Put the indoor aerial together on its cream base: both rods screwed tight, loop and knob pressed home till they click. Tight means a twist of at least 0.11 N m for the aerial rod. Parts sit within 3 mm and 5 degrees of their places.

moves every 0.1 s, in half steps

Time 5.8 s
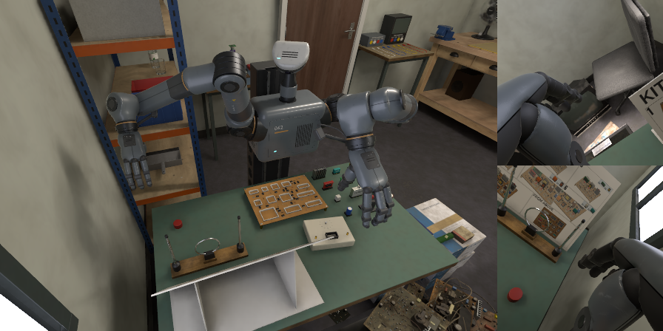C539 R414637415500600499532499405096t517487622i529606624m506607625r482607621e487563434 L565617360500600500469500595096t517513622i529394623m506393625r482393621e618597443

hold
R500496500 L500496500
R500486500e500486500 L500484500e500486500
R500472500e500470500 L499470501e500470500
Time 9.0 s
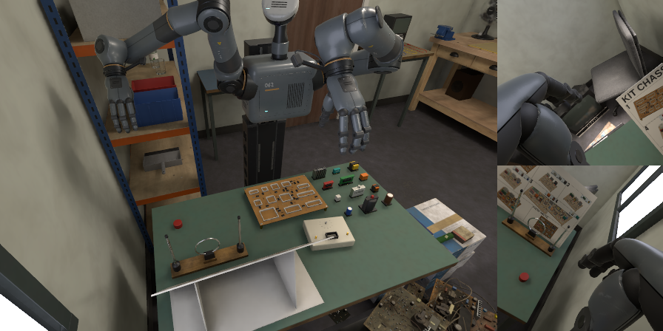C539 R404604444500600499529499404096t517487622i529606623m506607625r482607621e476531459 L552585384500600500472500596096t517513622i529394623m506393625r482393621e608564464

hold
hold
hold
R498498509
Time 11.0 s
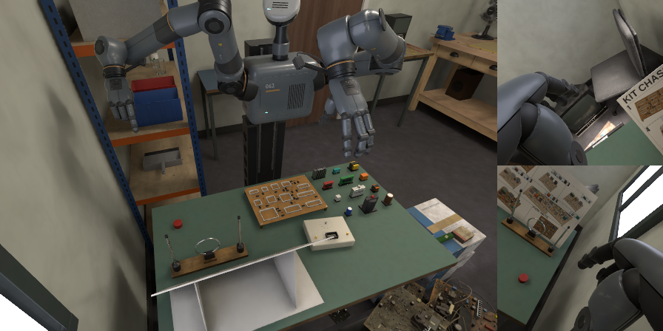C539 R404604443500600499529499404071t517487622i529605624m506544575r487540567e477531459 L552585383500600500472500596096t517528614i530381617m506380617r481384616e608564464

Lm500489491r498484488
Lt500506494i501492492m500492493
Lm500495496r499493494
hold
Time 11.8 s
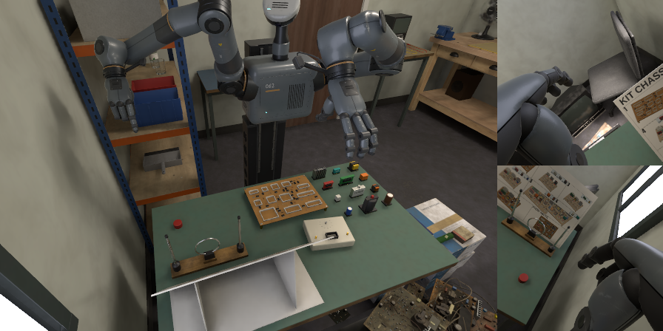C539 R404604443500600499529499404071t517487622i529605624m506544575r487540567e477531459 L550585383497600500473499596096t517536606i532370606m506369608r480369604e609565464

L466514496500502521500e504508498
L455518497500504530500e508510500
L446516500500504538500e513516498
L436514502501502547500e514522496
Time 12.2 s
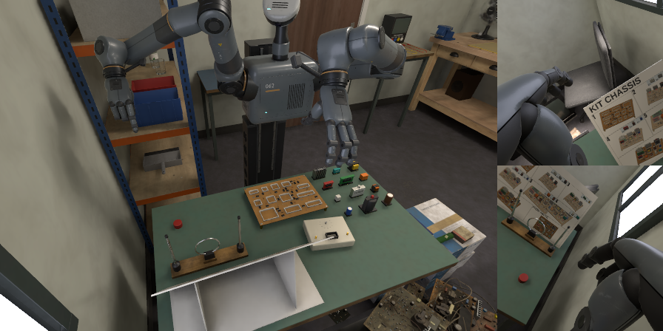C539 R404604443500600499529499404071t517487622i529605624m506544575r487540567e477531459 L539589382473596500476493597096t517536606i532370606m506369608r480369604e610567463

L428510505503500554500e514524496
L423506508509496562500e515530495
L421496510512494570500e518534495
L423484511518490578500e520538496
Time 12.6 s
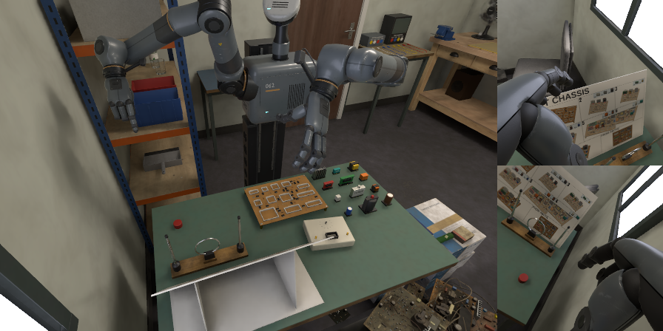C539 R404604443500600499529499404071t517487622i529605624m506544575r487540567e477531459 L520588384431572505481475595096t517536606i532370606m506369608r480369604e613573462

L428472511525486585500e518538498
L441458506530482592500e518538498
L459448498539478597500e520542499
L481444485546474601500e521548500
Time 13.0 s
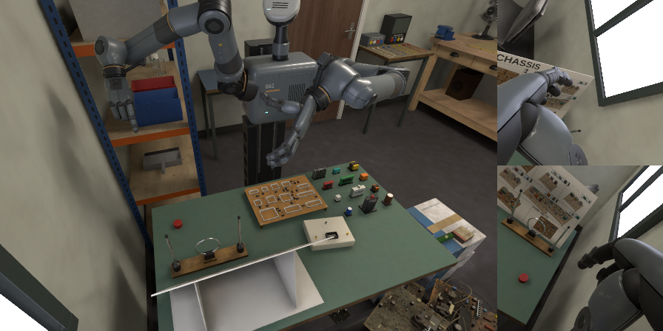C539 R404604443500600499529499404071t517487622i529605624m506544575r487540567e477531459 L508579385402520504493447585096t517536606i532370606m506369608r480369604e617581462

L504444471555470603500e520548502
L529444459562468607500e519548503
L549446452569466614500e516550503
L563444454578470619500
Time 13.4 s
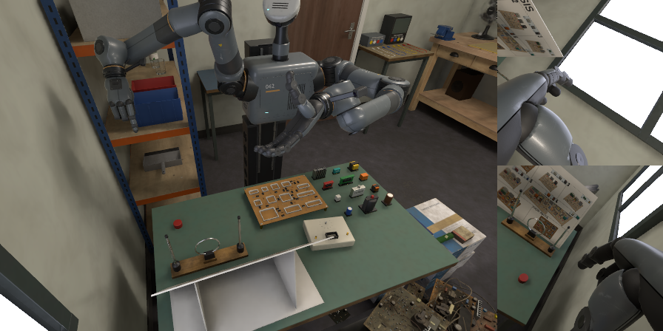C539 R404604443500600499529499404071t517487622i529605624m506544575r487540567e477531459 L515562375426441466538423550096t517536606i532370606m506369607r480369604e621591462

L569442463584476628500
L568450475586484629500
L562464488587490627500
L556486494588494626500e496528499
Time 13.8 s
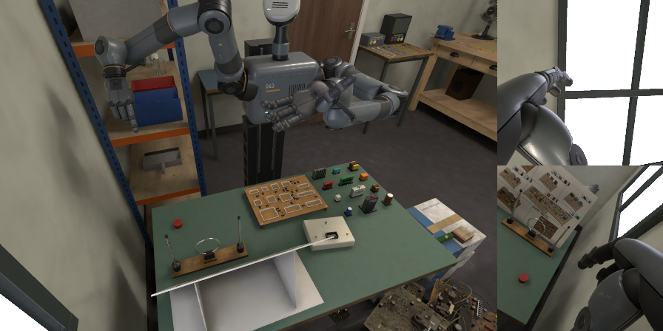C539 R404604443500600499529499404071t517487622i529605624m506544575r487540567e477531459 L532553368495444418593467517096t517536607i532370606m506369607r480369604e621599463

L554512497585496620500e497528500
L554540497582492615500e500528503
L556572497583484608500e503530506
L561606496584478598500e506534508
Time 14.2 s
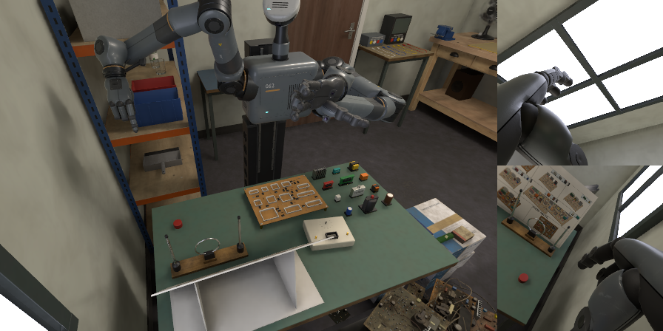C539 R404604443500600499529499404071t517487622i529605624m506544575r487540567e477531459 L545567367524514404589537527096t517536607i532370606m506369607r480369604e621605463

L567634501582470588500e512540514
L568650511580462578500e512544516
L562648521574456567500e509542517
L555640531568454556500e511536518
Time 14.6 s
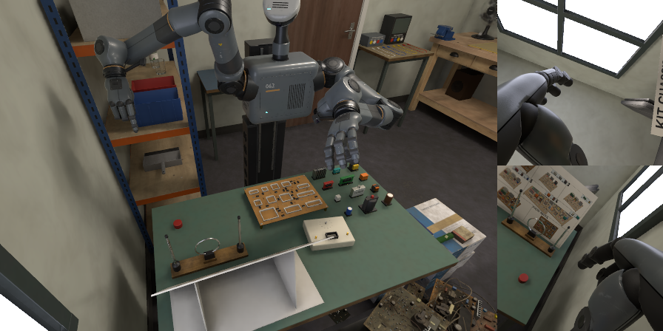C539 R404604443500600499529499404071t517487622i529605624m506544575r487540567e477531459 L559601371520577439546547575096t517536607i532370606m506369607r480369604e624615467

L549632541562456548500e512532519
L541616548554458538500e512530519
L534596549547460532500e508526515
L528580547541462523500e506522514
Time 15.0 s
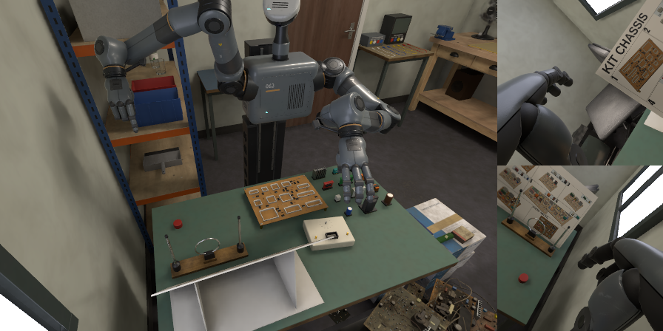C539 R404604443500600499529499404071t517487622i529605624m506544575r487540567e477531459 L567626383508597478508521597096t517536607i532370606m506369607r480369604e627622471

L523564543535468518500e503518511
L517550535528476514500e503518511
L513538528520480510500e503512508
L508524521514486505500
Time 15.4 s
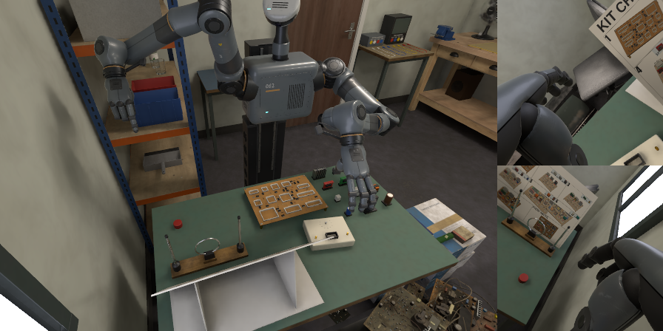C539 R404604443500600499529499404071t517487622i529605624m506544575r487540567e477531459 L570636390501600496490504599096t517536607i532370606m506369607r480369604e628626474

L505514513
L502504504503498500500
hold
hold
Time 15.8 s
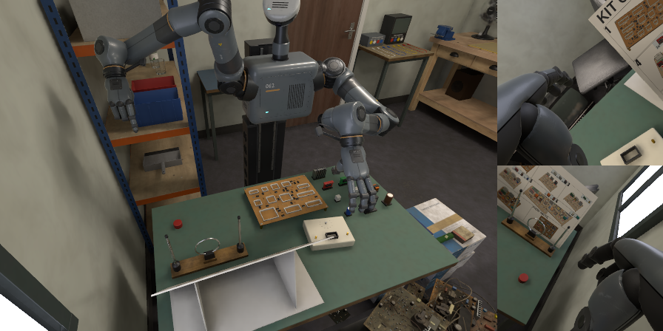C539 R404604443500600499529499404071t517487622i529605624m506544575r487540567e477531459 L570637392500600500487500599096t517536607i532370606m506369607r480369604e628626474

hold
R500500500
R496502499499498504500
R488508495501496511500
R481514491501492517500e500500503
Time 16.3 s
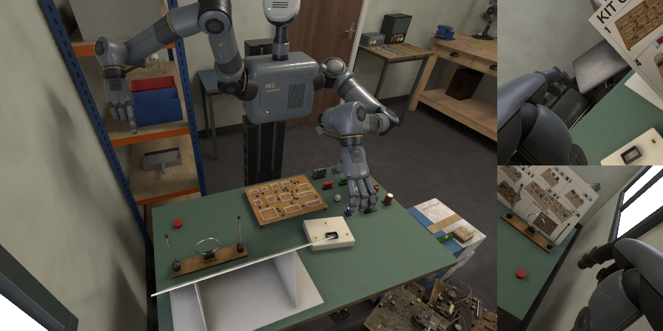C539 R402606442495600500531501405071t517487622i529605624m506544575r487540567e477531458 L570637392500600500487500599096t517536607i532370606m506369607r480369604e628626474

R474518487501490523500e497496506
R468520485501486528500e497496506
R459522482503484535500e499498504
R454524480505482542500e500498506
